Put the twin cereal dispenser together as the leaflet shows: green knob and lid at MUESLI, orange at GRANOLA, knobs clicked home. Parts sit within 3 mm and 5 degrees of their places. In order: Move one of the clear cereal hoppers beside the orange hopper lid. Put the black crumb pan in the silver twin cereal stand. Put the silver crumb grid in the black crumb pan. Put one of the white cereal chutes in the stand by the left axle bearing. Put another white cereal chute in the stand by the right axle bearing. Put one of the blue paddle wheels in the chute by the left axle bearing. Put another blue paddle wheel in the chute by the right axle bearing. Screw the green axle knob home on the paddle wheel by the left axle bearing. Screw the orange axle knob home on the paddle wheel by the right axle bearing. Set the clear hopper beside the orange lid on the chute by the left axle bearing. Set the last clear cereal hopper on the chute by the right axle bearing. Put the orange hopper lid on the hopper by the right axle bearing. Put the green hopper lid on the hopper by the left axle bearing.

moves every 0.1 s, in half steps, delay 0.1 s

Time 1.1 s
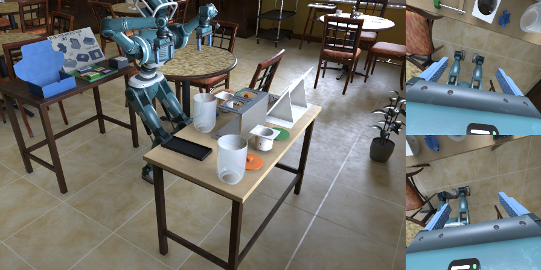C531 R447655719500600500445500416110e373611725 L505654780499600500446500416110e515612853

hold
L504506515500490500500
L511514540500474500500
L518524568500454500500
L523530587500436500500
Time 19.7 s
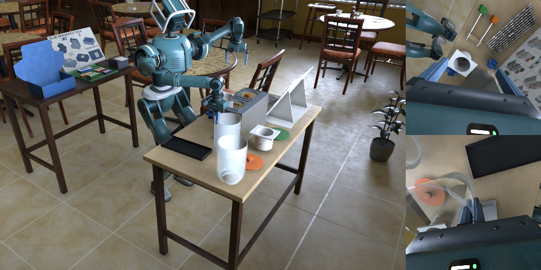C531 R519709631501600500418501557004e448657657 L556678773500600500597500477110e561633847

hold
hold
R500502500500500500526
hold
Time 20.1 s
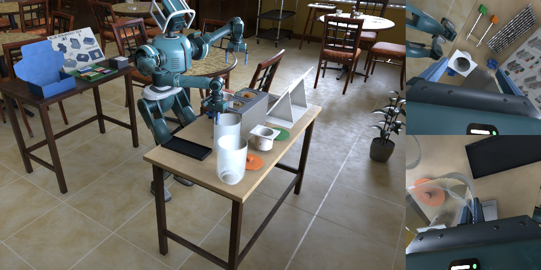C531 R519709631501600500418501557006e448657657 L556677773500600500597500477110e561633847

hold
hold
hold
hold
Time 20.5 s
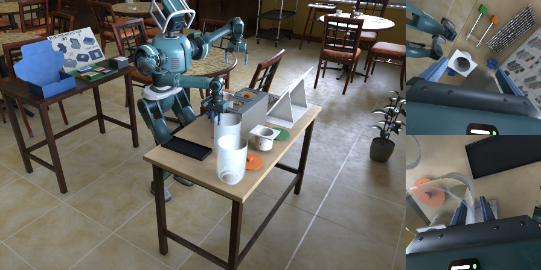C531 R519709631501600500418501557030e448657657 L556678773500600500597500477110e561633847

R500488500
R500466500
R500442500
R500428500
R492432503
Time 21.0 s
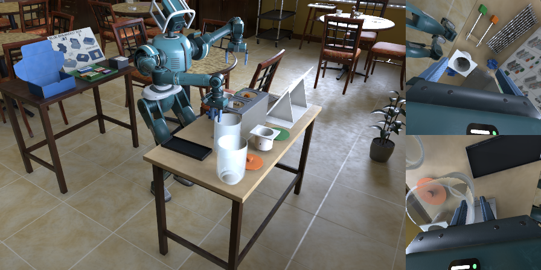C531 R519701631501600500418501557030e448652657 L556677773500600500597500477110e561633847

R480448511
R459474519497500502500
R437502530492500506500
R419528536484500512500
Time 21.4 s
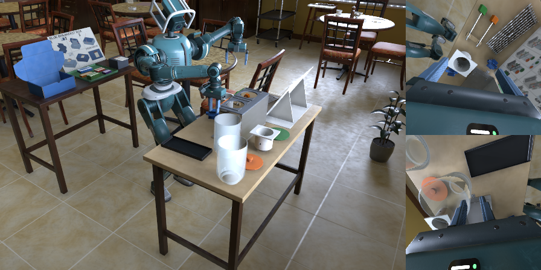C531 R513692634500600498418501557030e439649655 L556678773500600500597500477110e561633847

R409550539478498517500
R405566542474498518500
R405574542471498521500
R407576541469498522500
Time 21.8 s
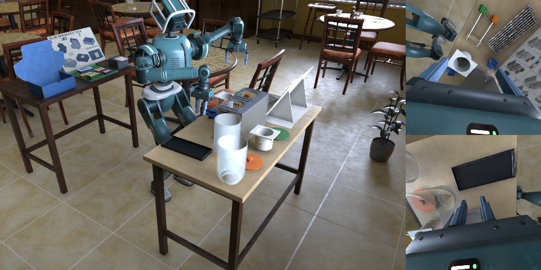C531 R494703642489597481417502556030e424653651 L556678773500600500597500477110e561633847

R410576541470500524500
R410574541471500521500
R410576541471498521500
R413574538474498518500
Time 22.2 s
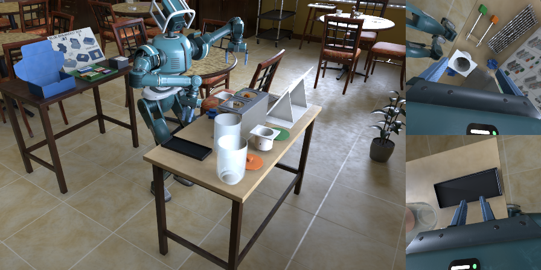C531 R474719651475588459417501555030e418659651 L556678773500600500597500477110e561633847

R418574535480500516500e489528499
R430566525487500510500
R449554513
R468538505
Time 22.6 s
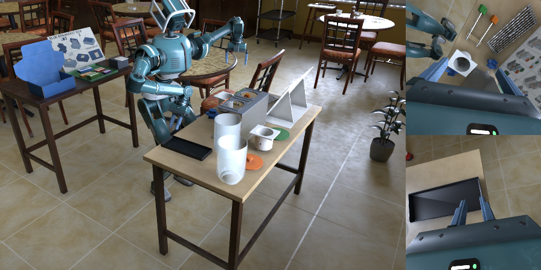C531 R458734657467579448416501554030e415665651 L556677773500600500597500477110e561632847

R484520500
R494508499
hold
R500500500500500500500
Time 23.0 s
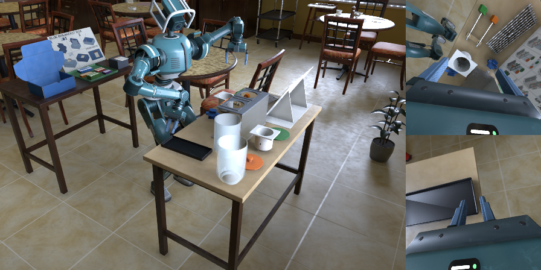C531 R455738657467579448416501554030e413666651 L556678773500600500597500477110e561632847

hold
hold
R494514492
R488526484
R484534477500500503500
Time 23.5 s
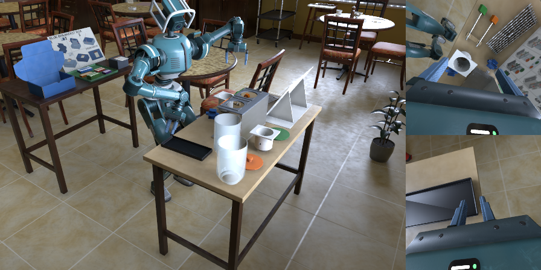C531 R453741655467578448416501554030e412667652 L556677773500600500597500477110e561632847

R487534477
R487530480500500500500
R488526484
R494514489
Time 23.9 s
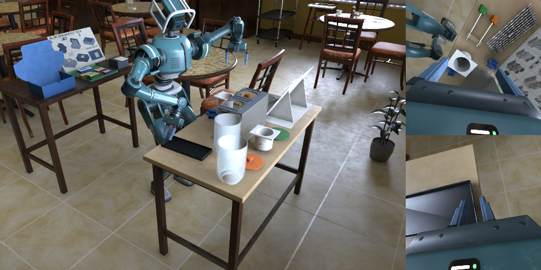C531 R451747651466578448416500554030e410668652 L556677773500600500597500477110e561632847

hold
R500500500
hold
R500500500500500500470
hold
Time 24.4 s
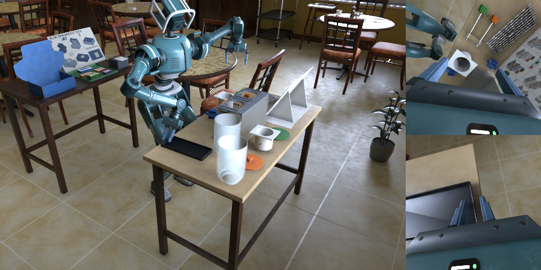C531 R451748650466578448416500554026e410669652 L556677773500600500597500477110e561632847

hold
hold
hold
hold
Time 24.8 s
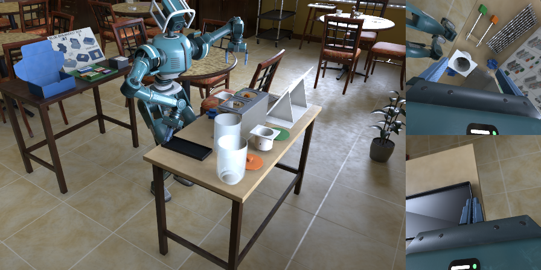C531 R451748650466578448416500554002e410669652 L556677773500600500597500477110e561632847

R500496500
R500480500
R500462503
R496460518
R491470540
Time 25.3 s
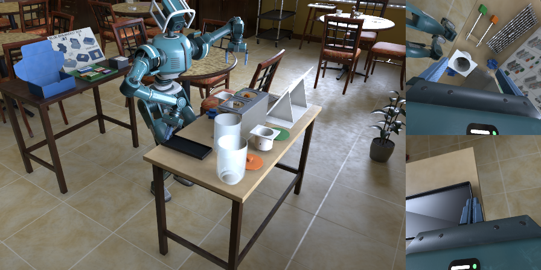C531 R450742652466578448416500554002e408666652 L556677773500600500597500477110e561632847

R493478569
R503480587500496500500
R523480584500482500500e569504497
R545478569497468500500e593488498
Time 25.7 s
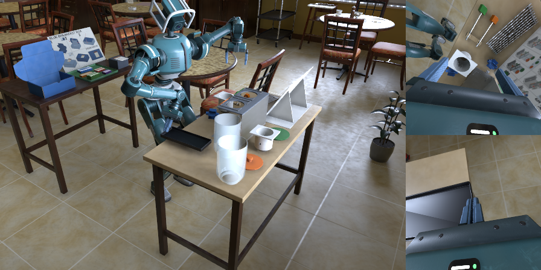C531 R450738666467578447415500552002e416668651 L556677773500600500597500477110e561632847

R576474547497454500500
R602472529497444500500
R620474510497434500500
R630478497496426498500
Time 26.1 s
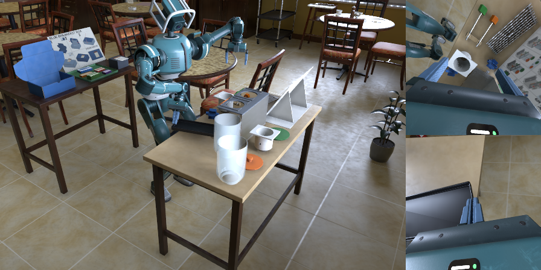C531 R468733675488577438402499518002e435663653 L556677773500600500597500477110e561632847

R631484485495424497500
R631490478495422497500
R629496472496424495500
R628504468498426494500
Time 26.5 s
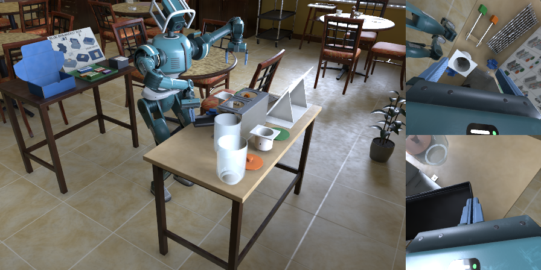C531 R495730672524575439407499463002e439656654 L556677773500600500597500477110e561633847

R624512463498430494500
R619520460498438494500
R610526456499454496500
R596532457500470497500
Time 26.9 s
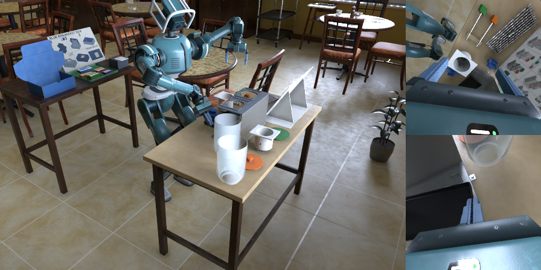C531 R521733664551573455434500425002e440655654 L556677773500600500597500477110e561633847

R569532465500486497500
R544530475
R523518484
R511510491502500499500
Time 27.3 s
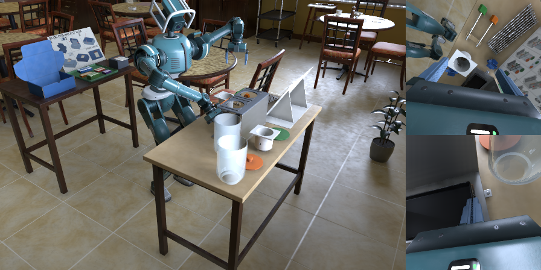C531 R535739658556573460441500419002e446659656 L556677773500600500597500477110e561633847

hold
hold
R500500500
hold
R500500500502500499500
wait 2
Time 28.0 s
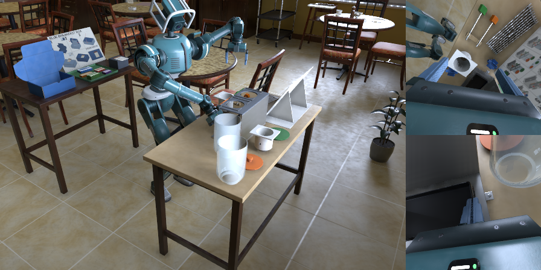C531 R535740657556573460441501419002e446659656 L556678773500600500597500477110e561633847

R505504496502500496500
R508508494502500493500
R505512493
R503510498
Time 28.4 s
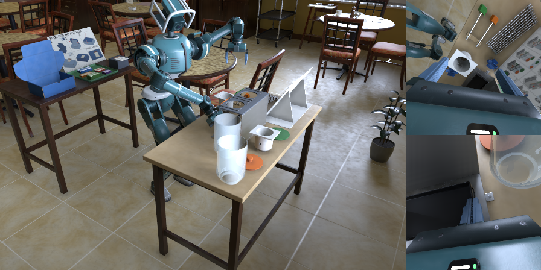C531 R536741656558572461441503419002e446661656 L556678773500600500597500477110e561633847

R501508502
R500508503
R497504502502498499500
R495504504
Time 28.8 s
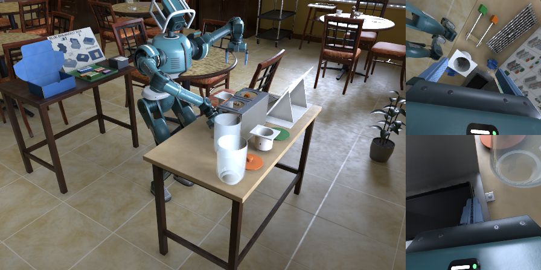C531 R537743656558572461442503419002e446662656 L556677773500600500597500477110e561633847

R494504505500496497500
R492504506500496500500
R494506505502498503500
R497508502505498506500
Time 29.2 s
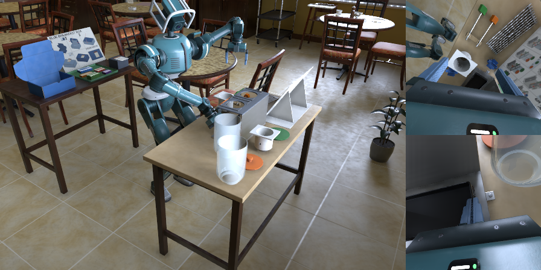C531 R535743657559572463444503417002e445662656 L556677773500600500597500477110e561633847

R500510500507498509500
R500512500507500509500
R503510498e504506502
R503512498504502502500e504516502
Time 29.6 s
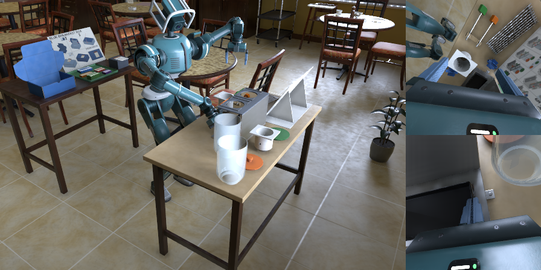C531 R536744657555576465443503418002e447661657 L556677773500600500597500477110e561633847

Re500514500
R499512498504502505500
hold
hold
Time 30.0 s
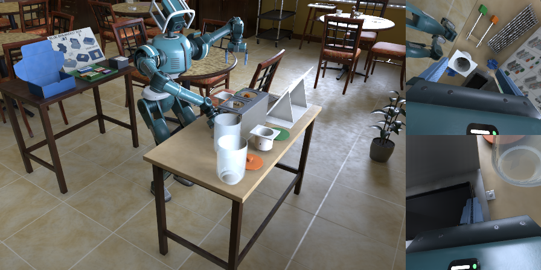C531 R536744657555576464443503418002e447662656 L556678773500600500597500477110e561633847

R499498496500502497500
R501484494497502492500
R502480493497502492500
R502486499
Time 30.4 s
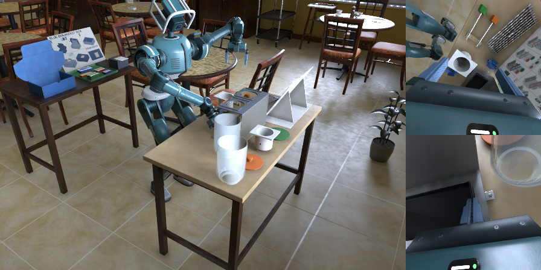C531 R536742656556573462442503419002e445662656 L556678773500600500597500477110e561633847

R501494502498500497500
R501494502
R500496500500500497500
R500494500
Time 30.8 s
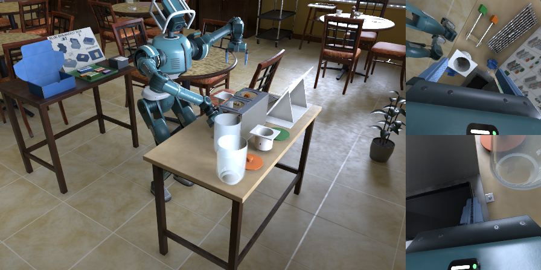C531 R537740656558572461442503419002e445662656 L556677773500600500597500477110e561633847

R500498500500500497500
hold
hold
hold
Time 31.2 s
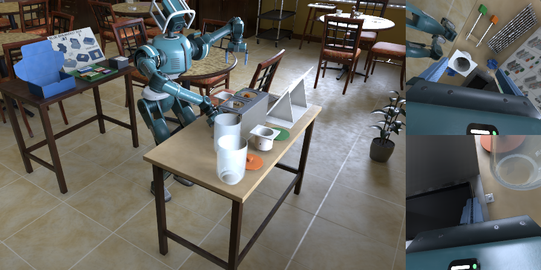C531 R537740656558571461442503419002e445662656 L556677773500600500597500477110e561633847

R495500504500500500500
R492500506
R494506505500500500500
R497510502
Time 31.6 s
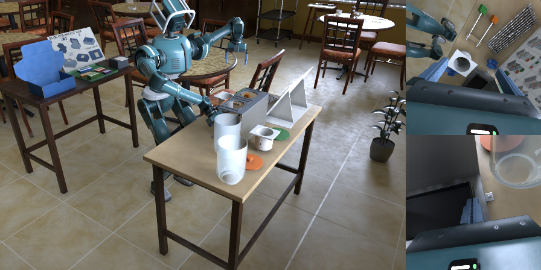C531 R535741657558571460442502419002e444662656 L556677773500600500597500477110e561633847

R498512501
R500508500
R498504501
R495500504500498500500
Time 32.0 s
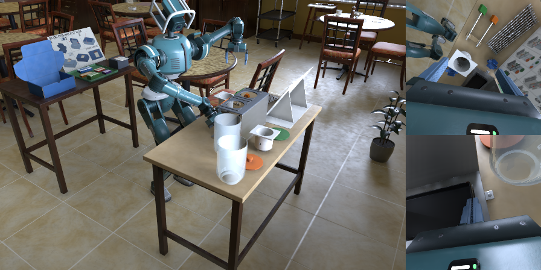C531 R535743657558571460442502419002e445664656 L556677773500600500597500477110e561633847

R492500506500496500500
R494498505
R495502504504496502500
R497504505506496508500
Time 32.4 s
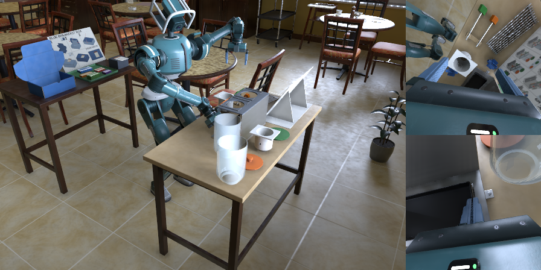C531 R535743658558572462443502418002e444664655 L556678773500600500597500477110e561633847

R497508502507498509500
R497508502509498511500
R500508500506500508500
R502506499
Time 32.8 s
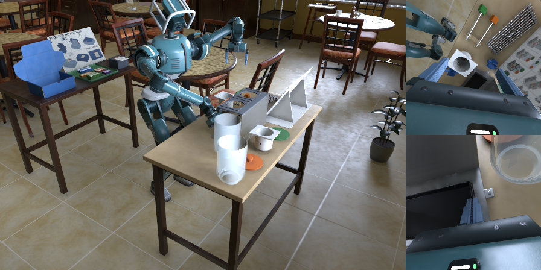C531 R535744658553577465443502418002e446662656 L556678773500600500597500477110e561633847

hold
hold
R502502499499500498520 L500500500500500500460
L500500500500500500460
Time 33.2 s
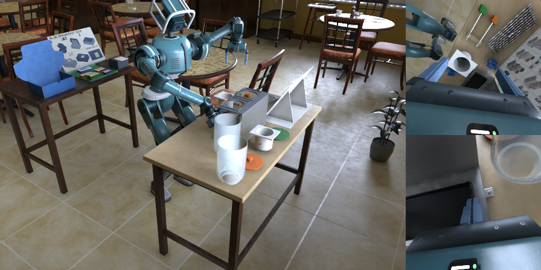C531 R535744658553577465442502418007e447661656 L556678773500600500597500477106e561633847

L500500500500500500460
R501500502500500500500 L500500500500500500465
hold
R500500500
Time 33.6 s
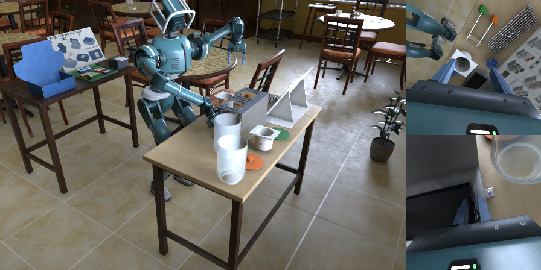C531 R535745658553577464442502418022e447662656 L556678773500600500597500477070e561633847

hold
hold
R498496501 L504502499500502500500
R486480508 L527510502504514499500
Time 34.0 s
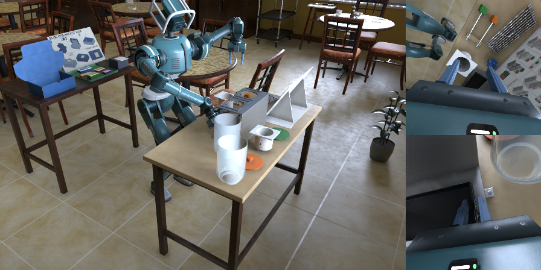C531 R535744658553577464443502418022e447662656 L557678773500600500597500477062e561633847

R474462518 L556520506510528497500
R465454520 L584532515517548492500
R456454519501500502500 L603542523520564487500e510510490
R435450518504500505500 L606544534522574483500e505514503
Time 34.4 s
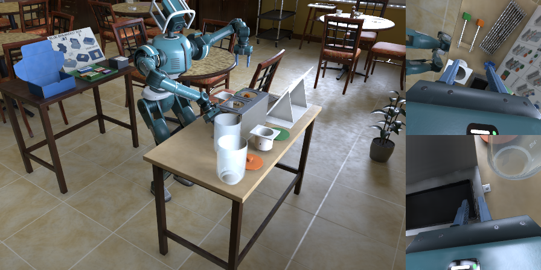C531 R528735662553577465443502418022e440656654 L573684776506599509585500447062e563635845

R415444519506500511500 L600542543521578478500
R400436518511500517500 L586544554519582475500
R396428516515500522500 L570548559516580475500
R394422515517500528500 L550556560512580473500
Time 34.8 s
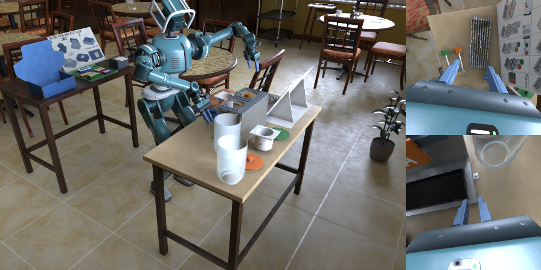C531 R508722665545584470442502418022e422644653 L591694787528595513542500409062e561645853

R397418512519500531500 L535564557508580471500
R402412511520500532500 L520576548502582470500e421618596
R406406511522500534500 L510586535499580470500e398602591
R406406511522502534500 L507596522495578471500
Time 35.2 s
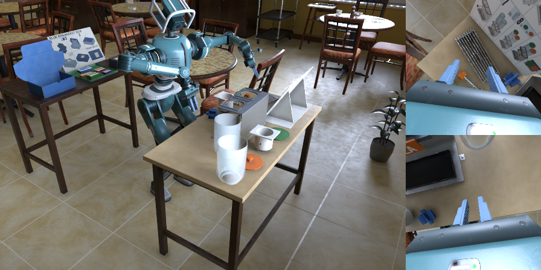C531 R487703668525595483442501418022e403635656 L596710797549587492485499401062e545667872

R406406511521502529500 L510602503490578472500
R406408511520500528500 L518604481487574474500e451504529
R411412510517500525500 L525598465487566480500e512464498
R426428510513500520500 L524576463490548487500e544456481
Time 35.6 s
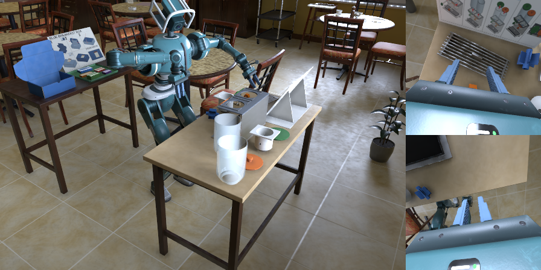C531 R468684670507600497442501418022e390634661 L600731794551575459437500422062e535669879

R445446508508500514500 L519548469492528493500e547470473
R470468504 L512524480495514497500e534482478
R489488499 L507510489
L502506496
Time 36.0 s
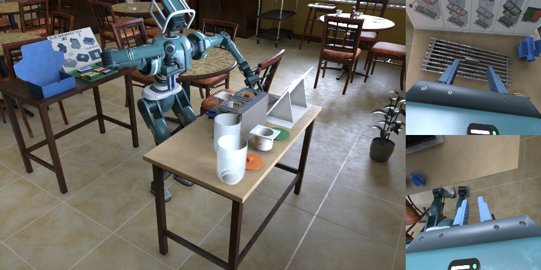C531 R460677671501600500442501418022e386635662 L603738790547572449427500432062e542664875

R500500500
hold
hold
hold
L508510494
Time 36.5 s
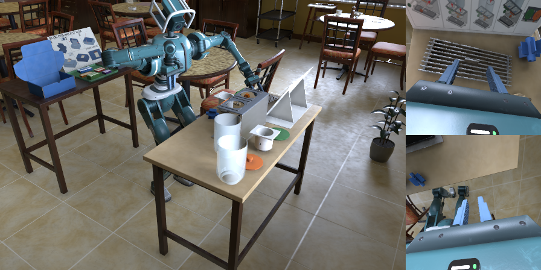C531 R460677671501600500442501418022e387634662 L603738790547572449427500431062e542665875

L516520488501498502500
L520526484e542488469
L519528482
L515526483
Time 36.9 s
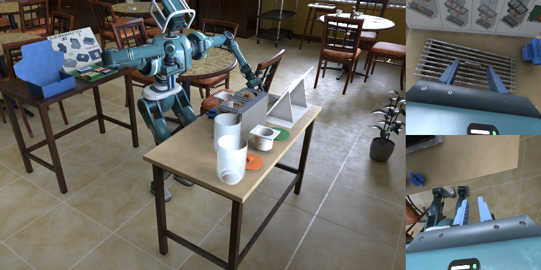C531 R460677671501600500442501418022e387634662 L607743787547573450428500431062e549663869

L514518486
L507510492
hold
hold
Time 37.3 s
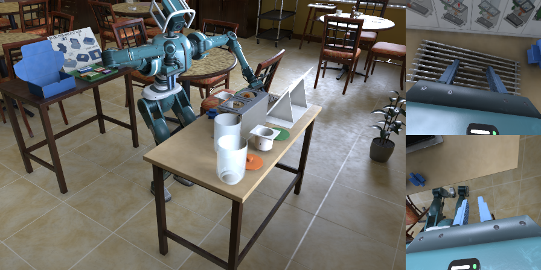C531 R460677671501600500442501418022e387634662 L609746785548573450428500431062e553662866

L500500500
hold
L500500500500500500460
L500500500500500500460
L500500500500500500460
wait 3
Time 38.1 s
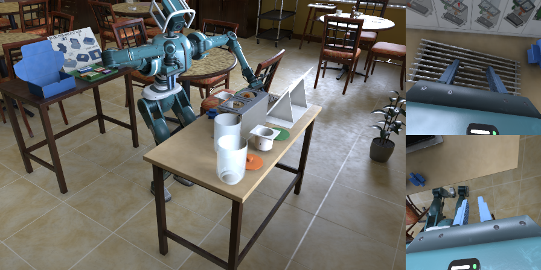C531 R460677671501600500442501418022e387634662 L609746785548573450428500431057e553662866

L500500500500500500460
L500500500500500500460
L500500500500500500460
hold
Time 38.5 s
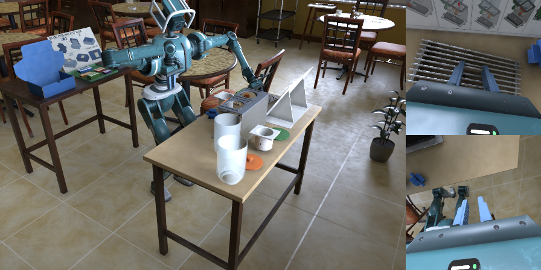C531 R460677671501600500442501418022e387634662 L609746785548573450428500431039e553662866

L500496500
L502472499
L502442496
L499414480
L495400461
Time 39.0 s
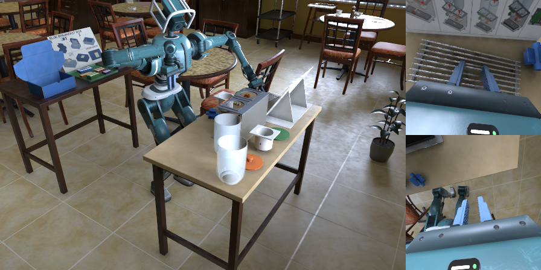C531 R460677671501600500442501418022e387634662 L609738785547573451428500431039e549662869

L487402432499498498500
L478418411498496497500
L461438393498494497500
L446458390496494498500
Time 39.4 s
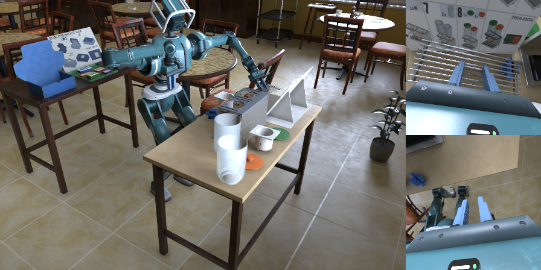C531 R460677671501600500442500418022e387634662 L605719769549572451429500429039e556660862

Re500500500 L431474391495492497500e560494414
L421488397496492498500e558500403
L412500402496494498500e555502390
L410504406496494495500
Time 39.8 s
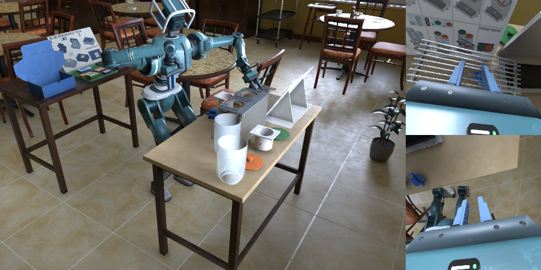C531 R460677672500600500442500418022e387634662 L591715747554570453434500425039e568659842

L410512408496492495500e539506359
L410518408496492498500e525508348
L411524407496492498500e509520344
L414528405496494498500e491530344
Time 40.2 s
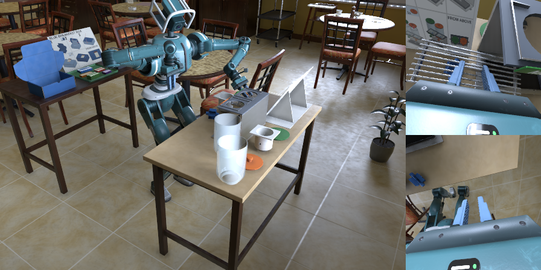C531 R460677671500600500442500418022e387634662 L572718727559567454439500421039e574662811

L423534400498494497500
L436538393498494497500
L451544390498494497500
L468544395
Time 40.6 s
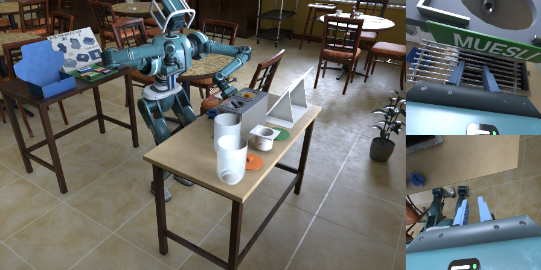C531 R460677671501600500442500418022e387634662 L558726705563565457443500418039e567670781

L483540417499498498500
L495532443
L501522469
L503510485
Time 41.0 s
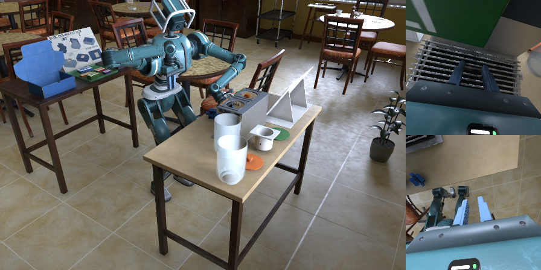C531 R460677671501600500442500418022e387634662 L555734689564564458445500416039e560675770

L502504496
L502500499
hold
hold
